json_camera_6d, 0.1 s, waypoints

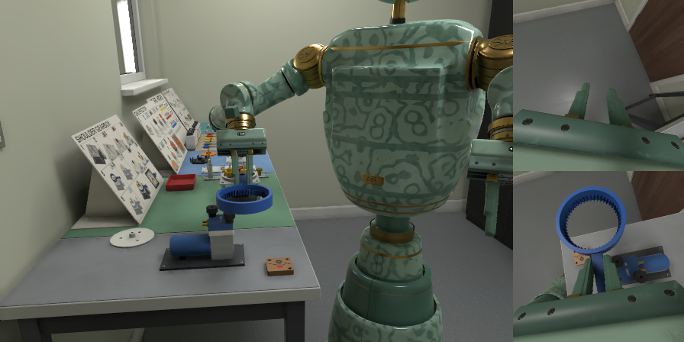R -29 26 858, 5 95 -32, -100 4 -6, 17. L 338 78 524, -24 94 -26, -88 -10 46, 30. Base. Camera 1268, -3 -96 -28
{"right": {"position": [-0.029, 0.026, 0.858], "rotation": [0.042, -0.318, -0.947, -0.998, 0.037, -0.056], "gripper": 0.017}, "left": {"position": [0.338, 0.078, 0.524], "rotation": [-0.402, -0.336, -0.852, -0.884, -0.102, 0.457], "gripper": 0.030}, "base": [0.000, 0.000, 0.000]}

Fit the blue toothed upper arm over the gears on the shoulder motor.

{"right": {"position": [-0.029, 0.025, 0.859], "rotation": [0.031, -0.322, -0.946, -0.998, 0.035, -0.044], "gripper": 0.000}, "left": {"position": [0.338, 0.078, 0.525], "rotation": [-0.402, -0.337, -0.852, -0.884, -0.102, 0.457], "gripper": 0.030}, "base": [-0.049, -0.049, -0.002]}
